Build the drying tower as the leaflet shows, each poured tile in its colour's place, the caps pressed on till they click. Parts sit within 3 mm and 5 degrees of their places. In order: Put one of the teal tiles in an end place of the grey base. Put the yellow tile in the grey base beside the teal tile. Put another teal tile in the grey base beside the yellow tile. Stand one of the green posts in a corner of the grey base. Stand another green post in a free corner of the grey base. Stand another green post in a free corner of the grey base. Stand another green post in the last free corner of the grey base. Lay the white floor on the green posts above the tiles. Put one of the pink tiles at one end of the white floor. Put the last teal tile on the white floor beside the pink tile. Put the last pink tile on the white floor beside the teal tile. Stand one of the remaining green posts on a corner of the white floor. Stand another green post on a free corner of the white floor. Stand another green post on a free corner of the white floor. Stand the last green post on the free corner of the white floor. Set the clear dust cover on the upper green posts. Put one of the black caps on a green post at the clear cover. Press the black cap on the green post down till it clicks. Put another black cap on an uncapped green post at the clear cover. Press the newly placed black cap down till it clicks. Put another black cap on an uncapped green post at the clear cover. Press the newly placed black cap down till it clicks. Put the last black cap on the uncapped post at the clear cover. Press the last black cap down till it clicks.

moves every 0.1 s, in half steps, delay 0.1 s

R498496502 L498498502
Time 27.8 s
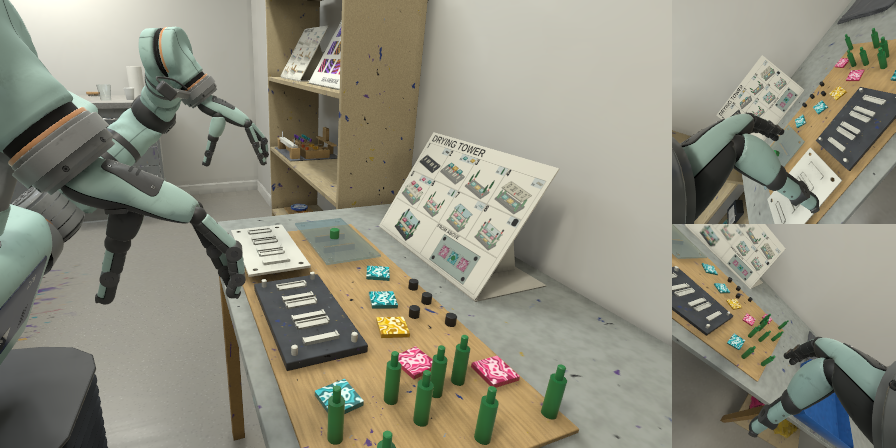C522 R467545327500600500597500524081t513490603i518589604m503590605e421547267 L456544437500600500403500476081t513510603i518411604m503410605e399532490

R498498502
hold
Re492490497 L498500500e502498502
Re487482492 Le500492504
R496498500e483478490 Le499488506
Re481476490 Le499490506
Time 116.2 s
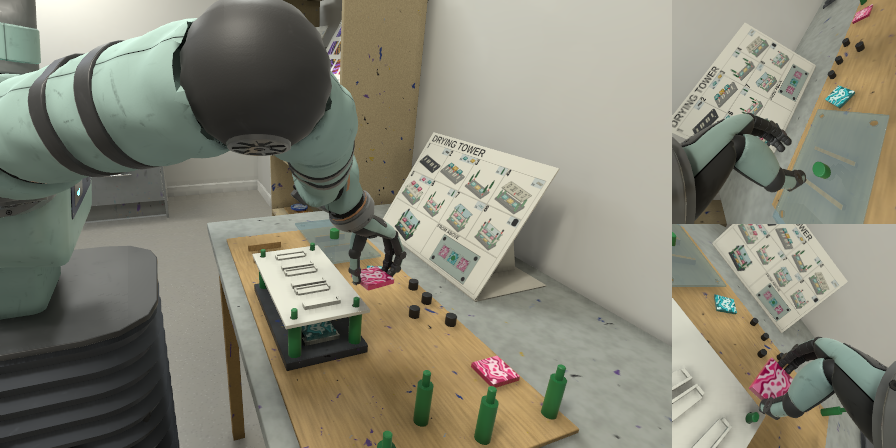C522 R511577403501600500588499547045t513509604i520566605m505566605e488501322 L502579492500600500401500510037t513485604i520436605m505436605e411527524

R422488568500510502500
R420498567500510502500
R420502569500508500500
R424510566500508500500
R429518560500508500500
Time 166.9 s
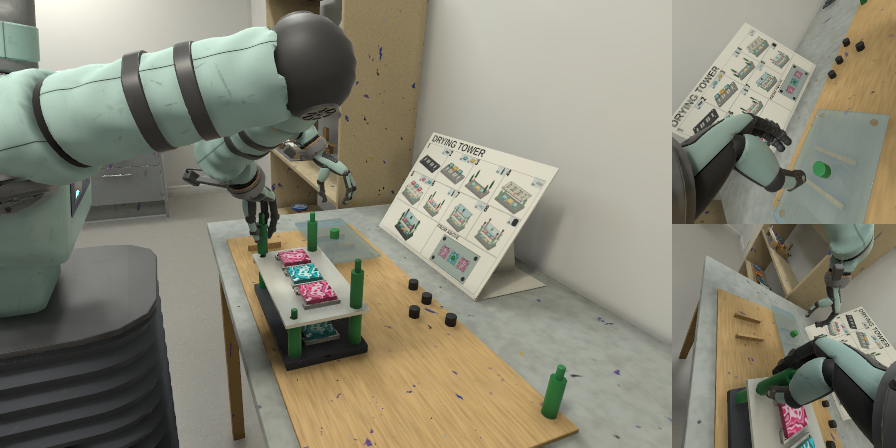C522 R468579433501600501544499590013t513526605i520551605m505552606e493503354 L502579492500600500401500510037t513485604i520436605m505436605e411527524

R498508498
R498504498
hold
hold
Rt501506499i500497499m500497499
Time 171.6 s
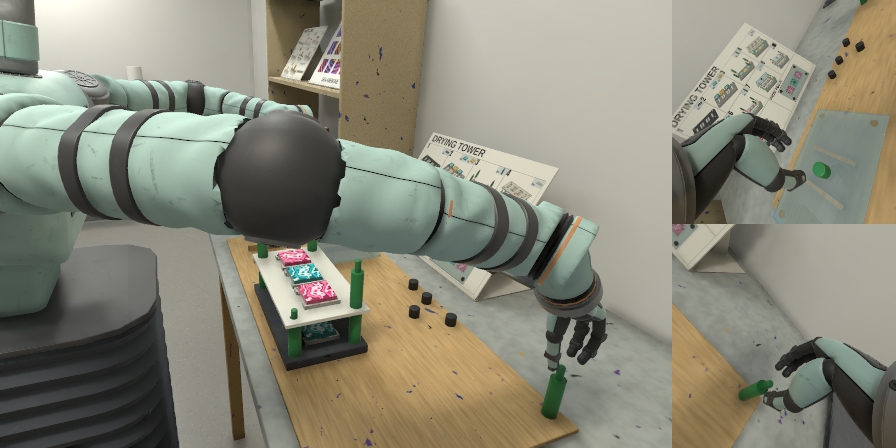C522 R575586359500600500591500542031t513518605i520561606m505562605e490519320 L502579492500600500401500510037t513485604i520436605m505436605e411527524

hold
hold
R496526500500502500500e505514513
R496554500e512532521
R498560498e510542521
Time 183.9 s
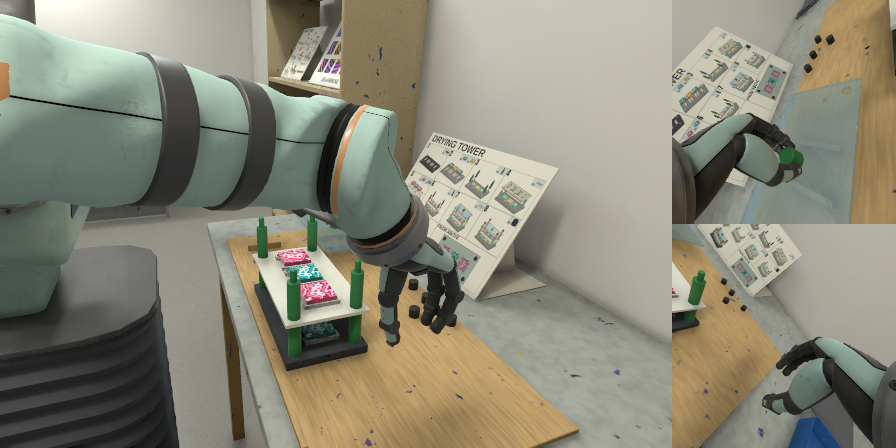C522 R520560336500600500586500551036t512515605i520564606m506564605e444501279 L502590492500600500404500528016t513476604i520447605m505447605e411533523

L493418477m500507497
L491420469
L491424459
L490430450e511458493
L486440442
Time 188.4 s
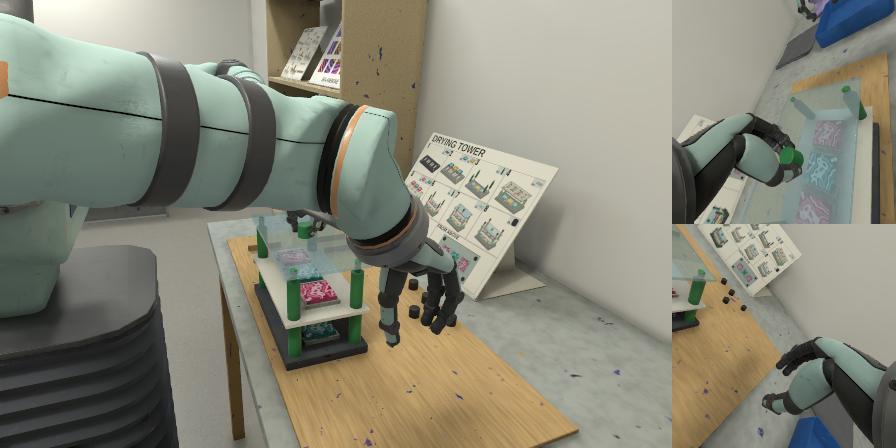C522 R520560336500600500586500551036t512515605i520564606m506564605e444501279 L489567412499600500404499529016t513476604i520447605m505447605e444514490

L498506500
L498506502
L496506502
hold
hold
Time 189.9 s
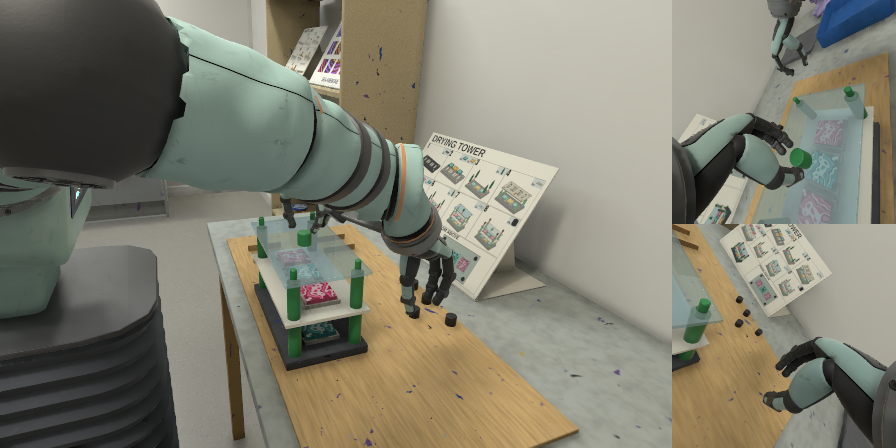C522 R531574372500600500576500565031t513518605i520561605m506561605e475503300 L488562415499600500404499526033t512484604i520438605m505438605e442511493

R524530591500490500500 L468460583500486500500
R524530591500490500500 L463474596500482500500i500499500
R522532589500488498500 L460484600500482500500
R524532587502488498500e543528583 L462490602502482500500
R524534587502490498500 L462496602502482500500
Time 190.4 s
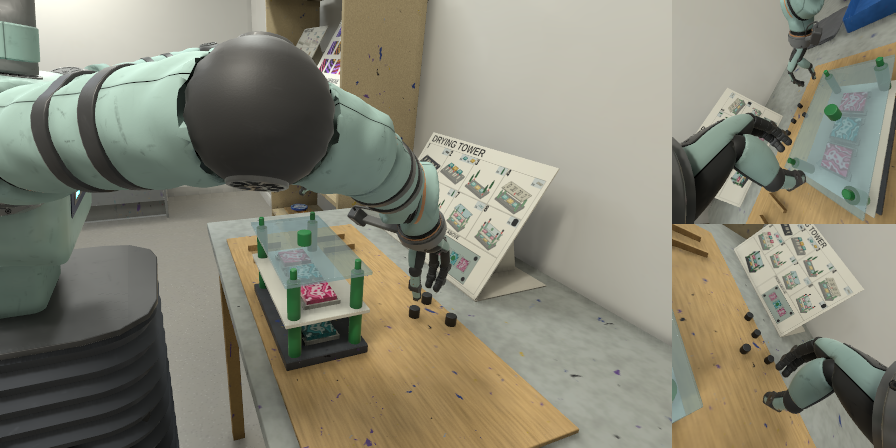C522 R539584397499600500569501573031t513518605i520561605m506561605e490509321 L479556441500600500401500511037t512486604i520436605m505436605e425505512

R524534587500490498500 L462500600500482500500
R524536587500490498500 L462504600500482500500
R524536585500490498500 L462504602502482500500
R523538579502490498500 L462506600502482500500
R520538569502490498500 L463508598502482500500
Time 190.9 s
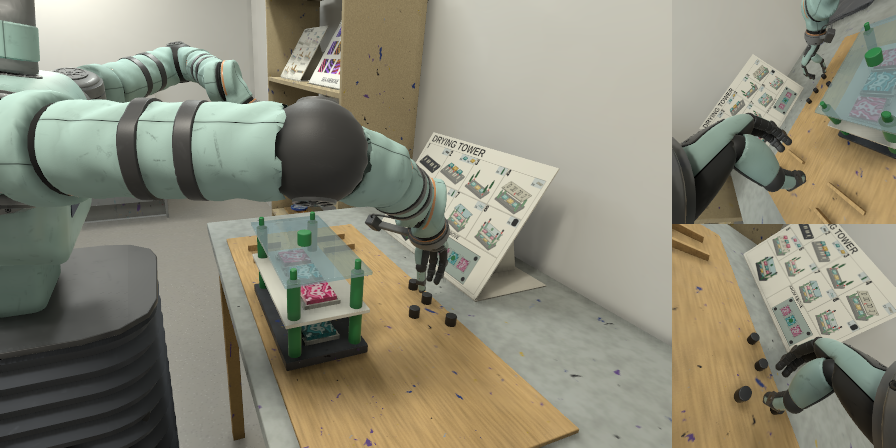C522 R546595421499600499561501579031t513518605i520561605m506561605e495522345 L469557469501600500400501494037t512486604i520436605m505436605e399505526

R513532546 L463508592500484502500
R506524521500498498500 L468506585500484500500
R501512506 L475504564502488500500
L483504540502492500500
L492502517
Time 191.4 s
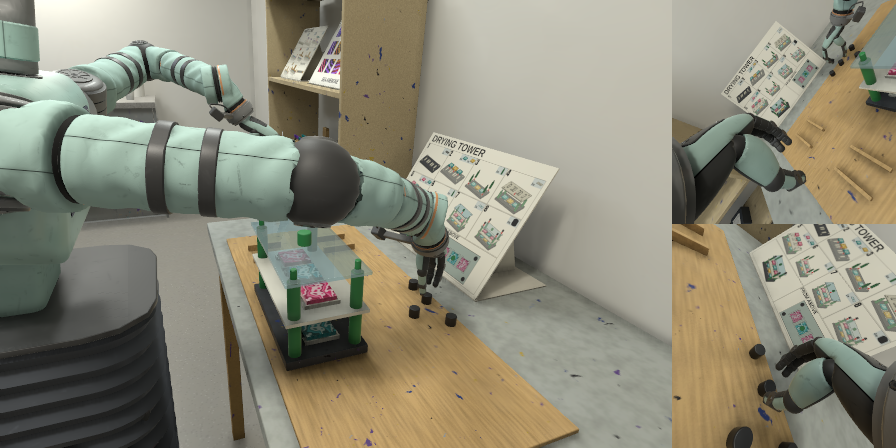C522 R547601428500600499558501581031t513518605i520561605m506561605e495530353 L461560489501600500402501482037t512486604i520436605m505436605e378505530

L498498504
hold
hold
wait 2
R496496496 L499496494
L501496494
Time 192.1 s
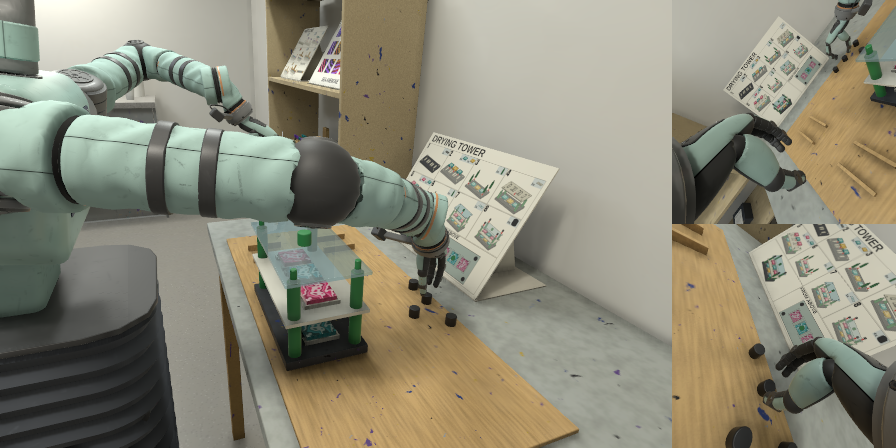C522 R548601428500600499558500581031t513518605i520561605m506561605e495530353 L461560490501600500402501481037t512486604i520436605m505436605e378505530

hold
R498496498
hold
hold
R496516498
R496532498502498498500t500503500i500498500m500497500
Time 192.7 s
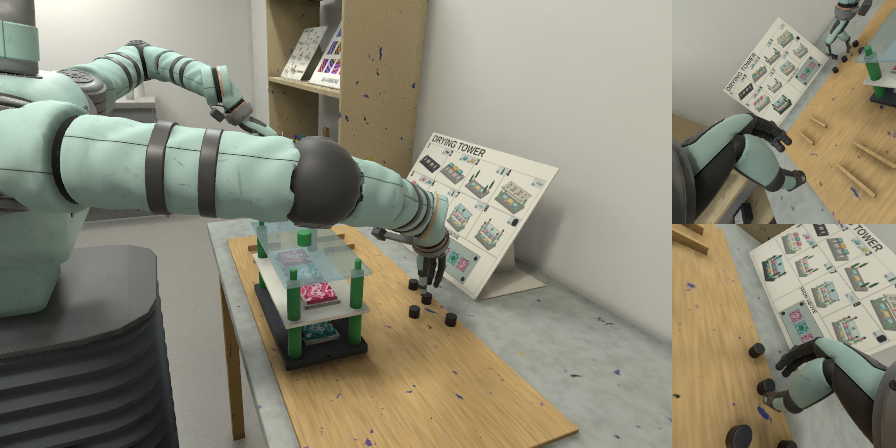C522 R548602428500600500559500581031t513518605i520561605m506561605e495531353 L461560490501600500402501481037t512486604i520436605m505436605e378505530

R496524498t500506500i500496500m500495500
R496510496500500500500i500496500m500495500
Rt500505500i500496500m500495500
Rt500504500i500496500m500495500
Rt500504500i500496500m500495500
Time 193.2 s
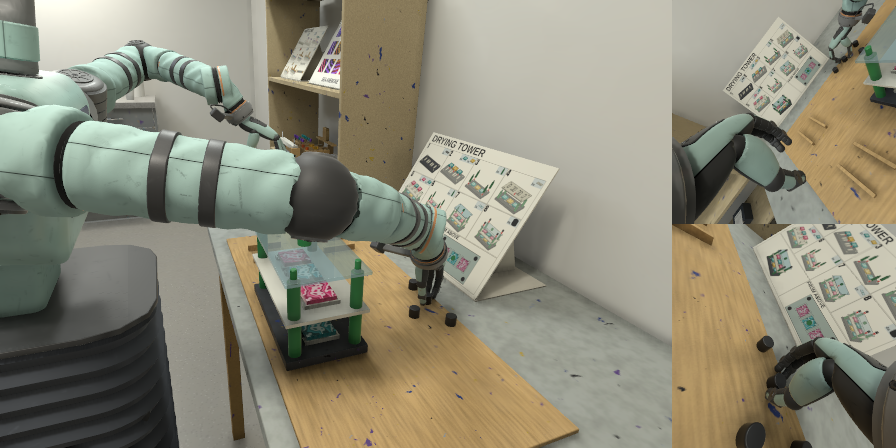C522 R547607427500600500558500582020t513524605i520557605m506555605e494534353 L461560490501600500402501481037t512486604i520436605m505436605e378505530

Rt500504500i500496500m500495500
Rt499500500i500496500m500499500
Ri500496500
Rt500500499i500495500
Rt500504499i499500500m500497499
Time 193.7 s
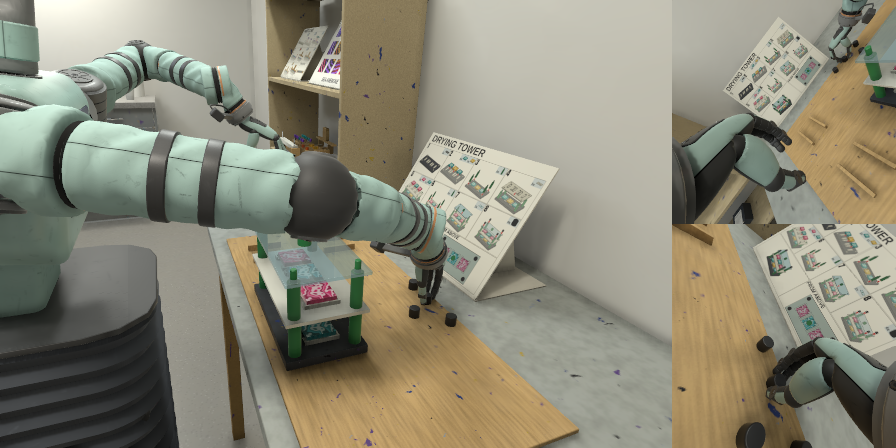C522 R547607427500600500558500582016t512524605i520551605m506553606e494534354 L461560490501600500402501481037t512486604i520436605m505436605e378505530

Rt501510497i499498499m499495498
Rt501513497i499497499m499494498
Ri499496498
hold
Rt501510497i499495498
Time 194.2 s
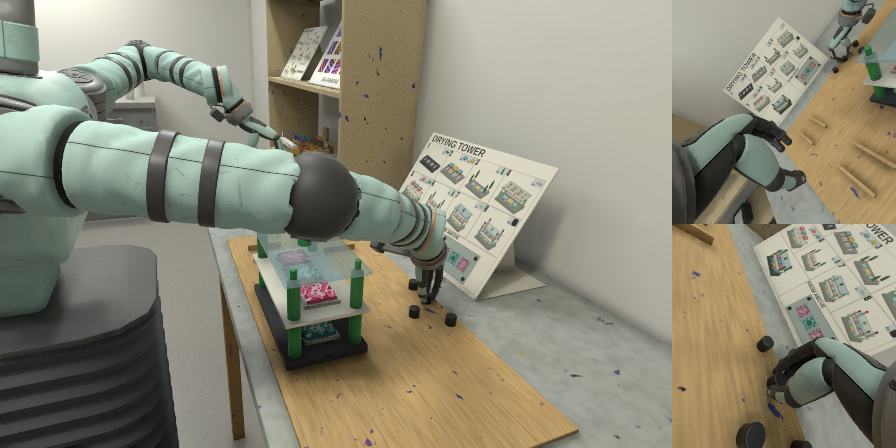C522 R547607427500600500558500582012t513527604i520552605m505552606e494534353 L461560490501600500402501481037t512486604i520436605m505436605e378505530

hold
Rm500494497
R496494500
R494480499t500511497
R486462500e505470494
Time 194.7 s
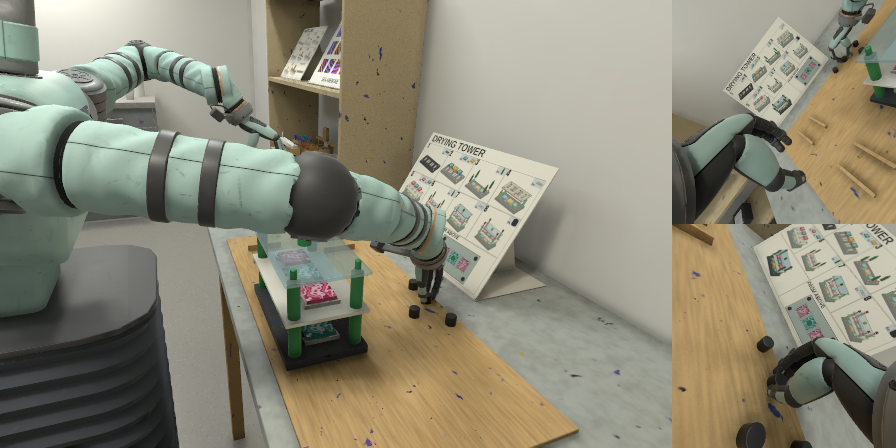C522 R547605428500600500558500581012t513527604i520552605m505552605e495532353 L461560490501600500402501481037t512486604i520436605m505436605e378505530

R465444506500498500500i499494499m500494498e506448487
R445430510500494500500t501512496i499494498e504436482
R430426514500494500500t501513496i499493498m500493497
R422430515500494502500
R418434517500492502500i499494498
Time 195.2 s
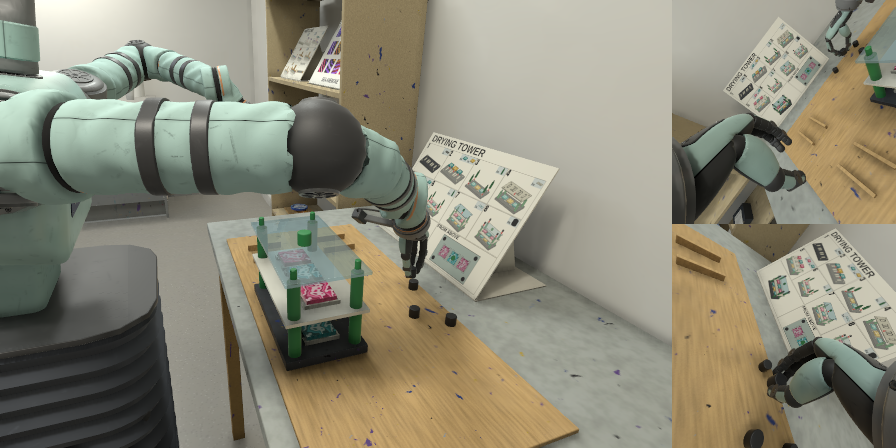C522 R532588431501600500555499584012t513527604i520551605m505552605e495515348 L461560490501600500402501481037t512486604i520436605m505436605e378505530

R415434519500492502500
R415438519500492502500
R413440520500492502500
R411442520500492502500
R409446518500492502500e489454511
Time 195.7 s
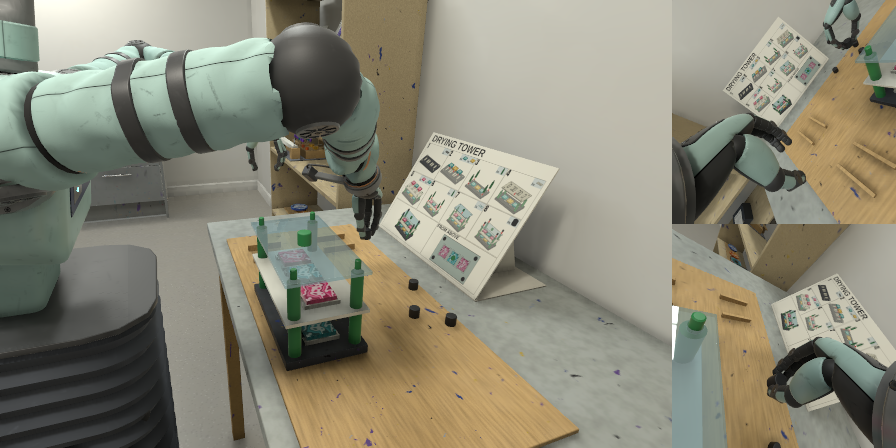C522 R512573436500600500549500587012t513527604i520551605m505552605e492501347 L461560490501600500402501481037t512486604i520436605m505436605e378505530

R411452518500492500500e486456517
R418460517500494500500
R440480513500496502500
R465498508500496502500
R482504502
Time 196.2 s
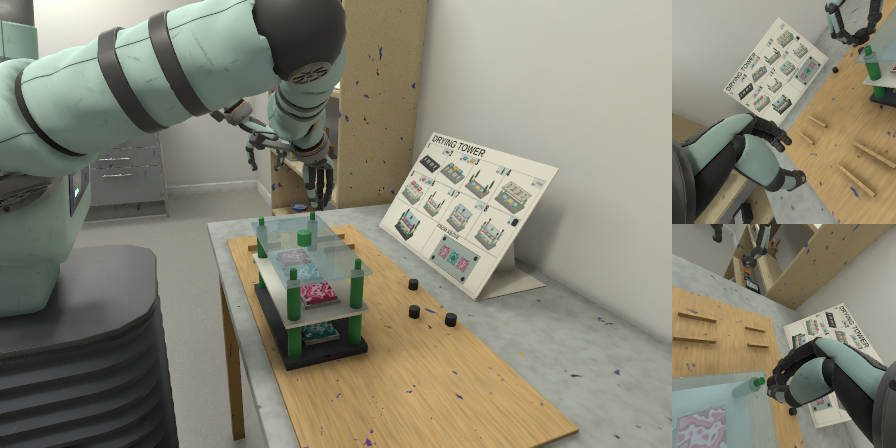C522 R492564441500600500544500590012t513527604i520551605m505552605e490494351 L461560490501600500402501481037t512486604i520436605m505436605e378505530

R494500497
L498496496
hold
hold
hold
hold
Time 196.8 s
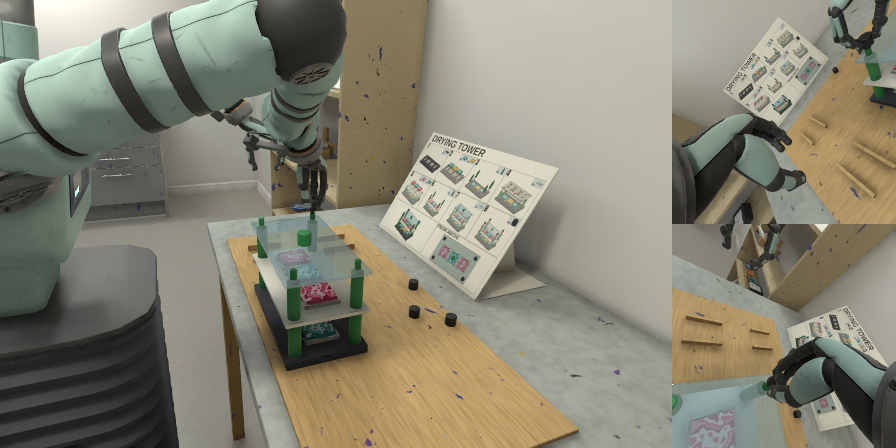C522 R491565441500600500543500590012t513527604i520551605m505552605e490494351 L461560490501600500402501481037t512486604i520436605m505436605e378505530

R500498498
hold
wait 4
R498500496502500500500
R498502496504500498500
R496502496504500498500
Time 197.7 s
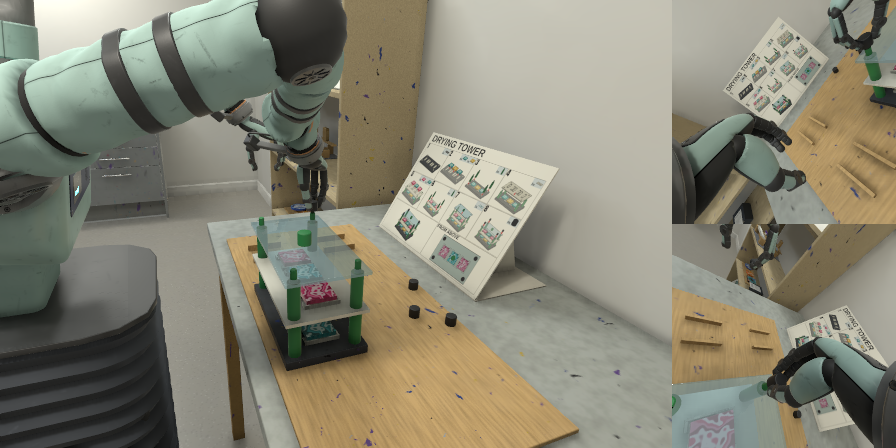C522 R491565441500600501543499590012t513527604i520551605m505552605e490495350 L461560490501600500402501481037t512486604i520436605m505436605e378505530

R496506498
R498508498
R498508498
R498508498
R498508498
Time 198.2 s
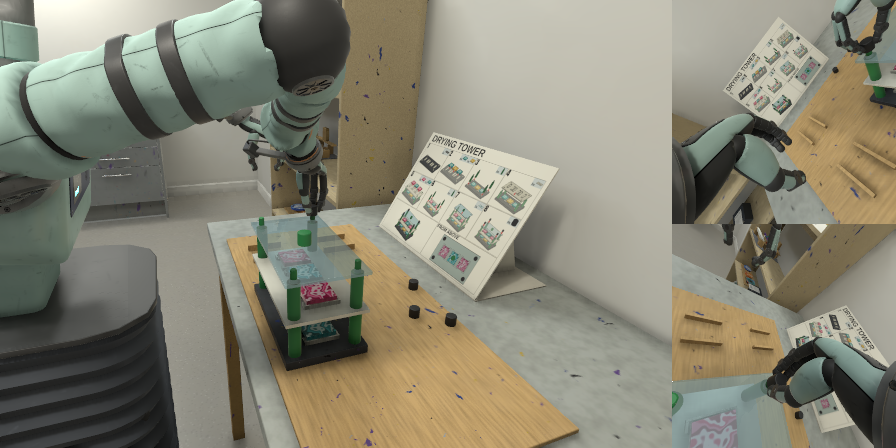C522 R491568441500600502543498590012t513527604i520551605m505552605e491497350 L461560490501600500402501481037t512486604i520436605m505436605e378505530

R498506498
hold
hold
hold
Rt500506498i499497499m500497499
R498496496t500501500i500499500m500499500
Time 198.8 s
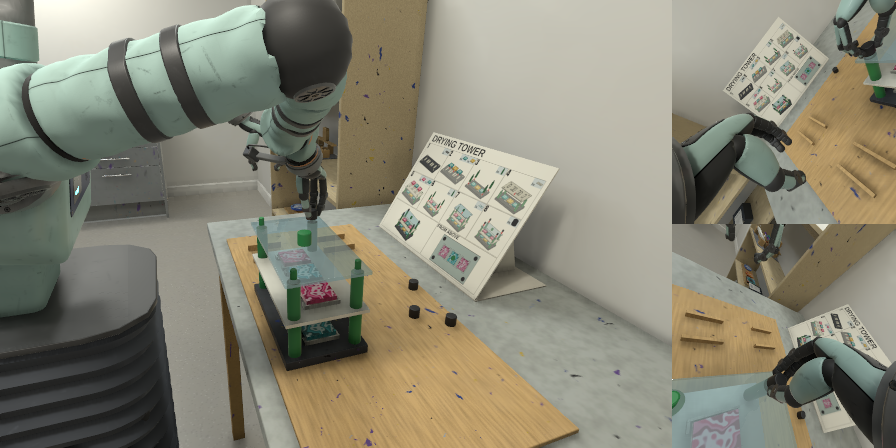C522 R491569441500600502543498590013t512527604i520551605m505552605e491498351 L461560490501600500402501481037t512486604i520436605m505436605e378505530

Rt500499500i500501500m500501500
Rt500499500i500502500m500502500
R498494498t500498500i500502500m500502500
R498492498t500497500i500503500m500503500
R498488498t500496500i500505500m500505500
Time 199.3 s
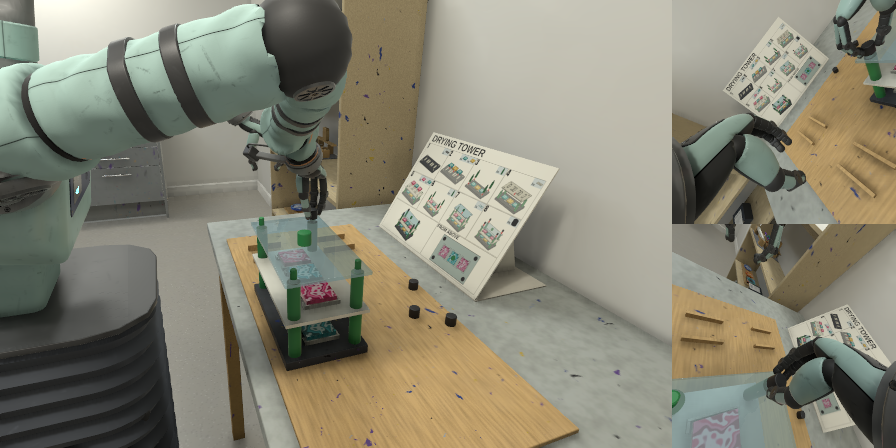C522 R491568441500600502543498590019t512523605i520555605m505555606e491497350 L461560490501600500402501481037t512486604i520436605m505436605e378505530

R498486498i500504500m500504500
R498486498m500502500
R498486498
R498486498t501505500i500496500m500496500
R500488498t501506500i500495500m500494500
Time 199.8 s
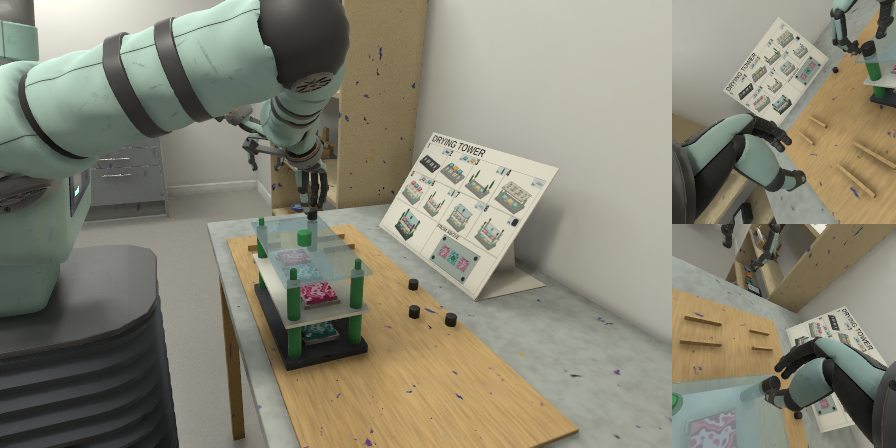C522 R491565441500600502543498590021t512523605i520556605m505557606e490495350 L461560490501600500402501481037t512486604i520436605m505436605e378505530

R502488498498500500500i500495500m500494500
Rt500505500i500495500m500494500
R500496500498500500500t500505500i500495500m500494500
R502498500t500505500i500494500m500494500
R502500498498500500500t500505500i500494500m500494500
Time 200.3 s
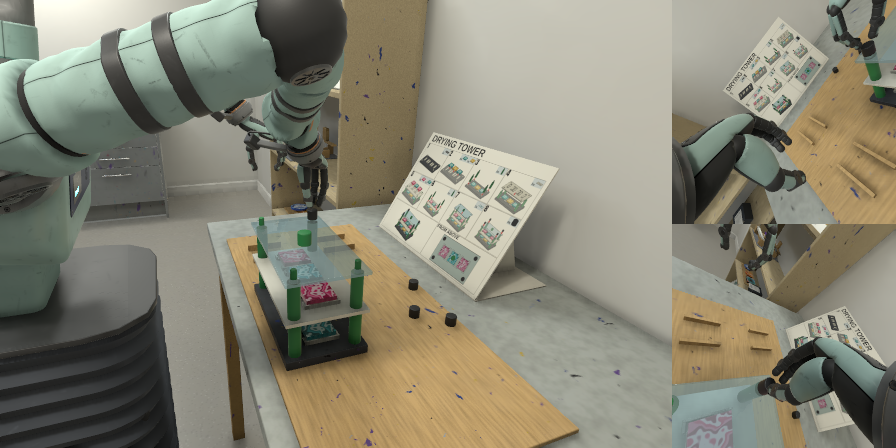C522 R491565441500600500543499590005t513531605i520548606m505547606e490494351 L461560490501600500402501481037t512486604i520436605m505436605e378505530

R500504498t500505500i500494500m500494500
R498508498t500505500i500494500
R498508498t500503499i499497499m500497499
R498512498t500508497i498495498m500496498
R498516498t501513495i498493497m499494496
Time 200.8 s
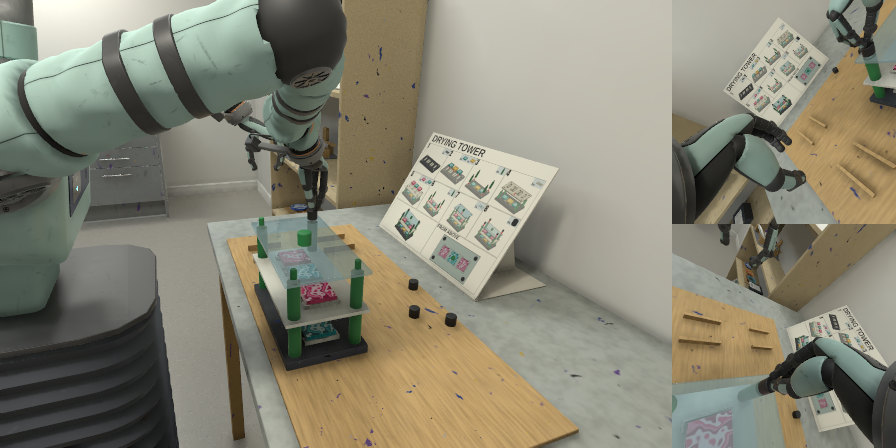C522 R491566441501600500543499590000t513535604i520543605m505542605e490495351 L461559490501600500402501481037t512486604i520436605m505436605e378505530

R500518496t501511496i499494498m500495497
R502520496t500507498i499495499m500497499
hold
R500498498500500500500
hold
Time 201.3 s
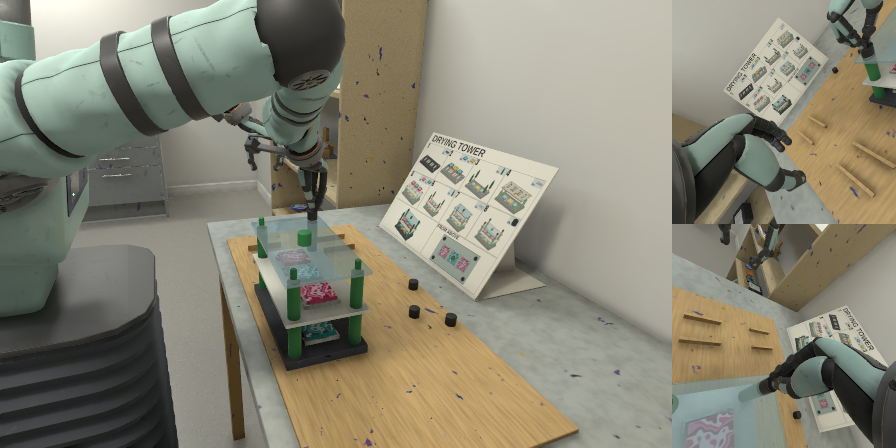C522 R491566441500600500543499590000t513537604i520542606m506541605e490495351 L461560490501600500402501481037t512486604i520436605m505436605e379505530

Rt500505499i499497499m500498499
R498500496i499497499
R496500496500500500500t500506498
R498500496t500505498
hold
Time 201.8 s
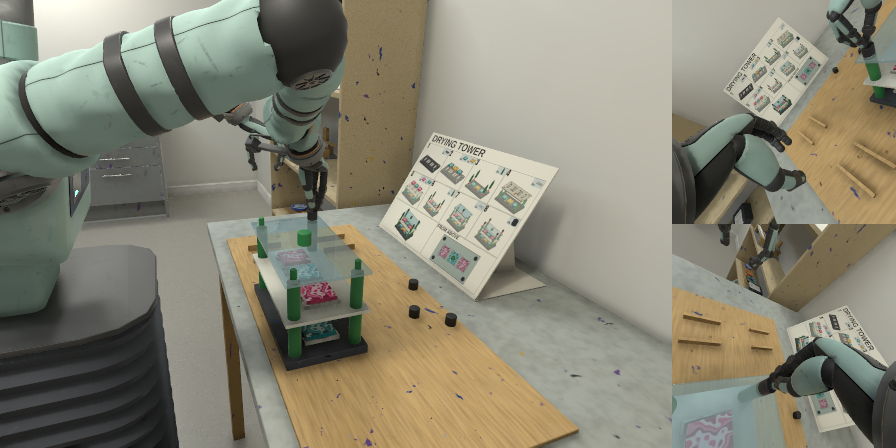C522 R491566442500600500543499590000t513537604i520542606m506542605e490495351 L461560490501600500402501481037t512486604i520436605m505436605e378505530

Rt500506498
R498496496t500508497i499496498m499496498
R498490496
R503482494t501509497i499495498
R509476491t501512496i498494498m499495497
R528488481500502500500t501507497i499497499m500498498
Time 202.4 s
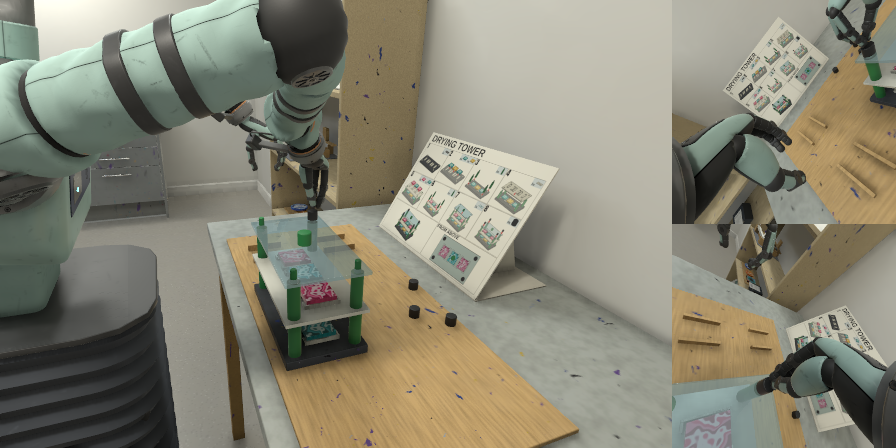C522 R492564441500600500543500590000t513537604i520542605m505541605e490493350 L461560490501600500402501481037t512486604i520436605m505436605e378505530

R554510470500506500500t500494500i500507500m500508500
R573528460500506500500t500482500i500516500m501518500
R581536457500506500500t499480501i501518501m500518501
R582540455500508500500i500513500
R580542455500508500500
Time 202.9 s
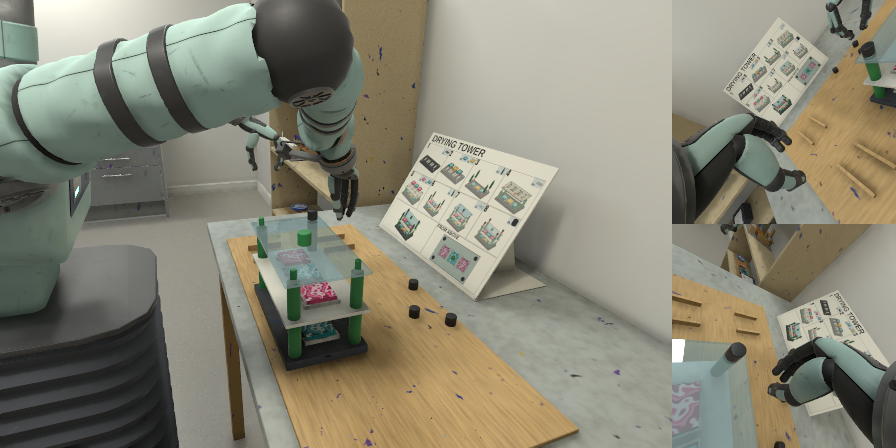C522 R510570432500600500548500588023t513522605i521558606m505558605e492501341 L461560490501600500402501481037t512486604i520436605m505436605e378505530

R579544457500506500500i499502499m500502500
R579546459500506500500
R577546459500506498500
R577548459500506498500
R577548459500506498500
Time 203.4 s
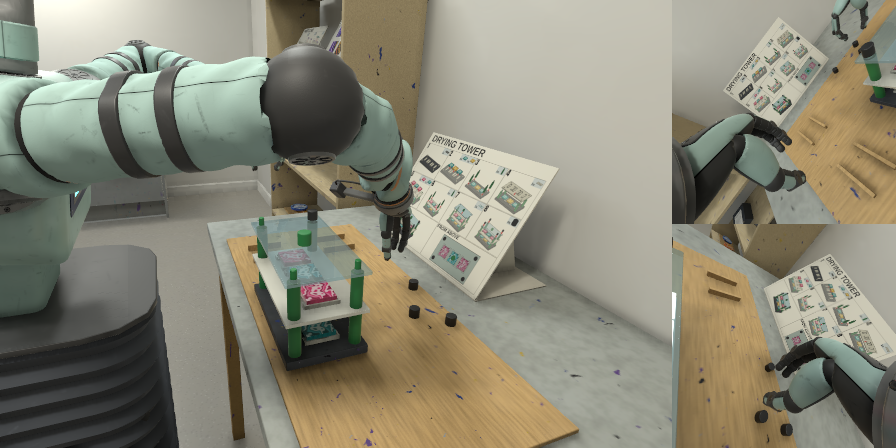C522 R533583421499600500553500585031t512517605i520561605m505561606e494513337 L461560490501600500402501481037t512486604i520436605m505436605e378505530

R577550459498508498500
R571550462
R564552465500506500500
R547546475
R526534487500502498500
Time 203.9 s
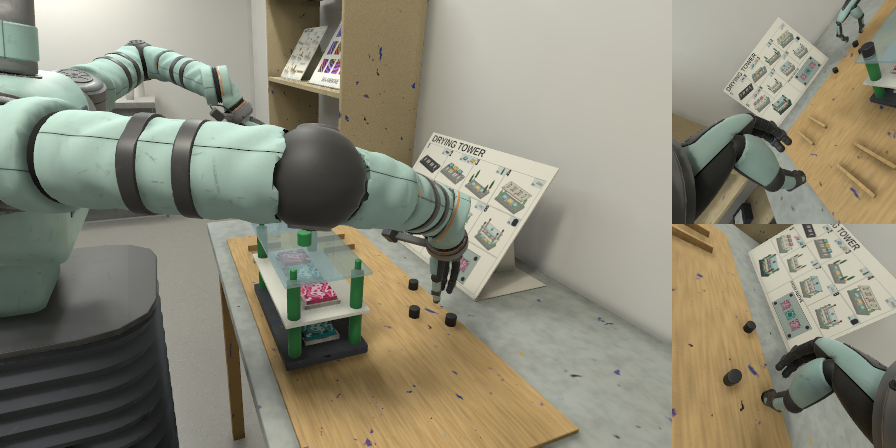C522 R553598410498600499558501582032t512517605i520561605m505561606e495529340 L461560490501600500402501481037t512486604i520436605m505436605e378505530

R509518495
hold
R496498500
hold
hold
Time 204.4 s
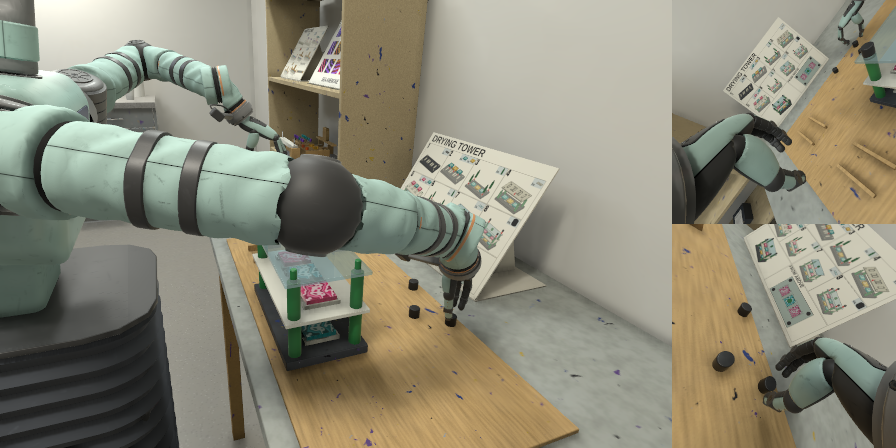C522 R555602409499600499558501581032t512517605i520561605m505561606e495532341 L461560490501600500402501481037t512486604i520436605m505436605e378505530

hold
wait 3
R496510500
R496524502502502498500t500505500i500497500m500497500
R496520502t500507500i500495500m500494500e499514512
R498510500t500507500i500495500e499506512
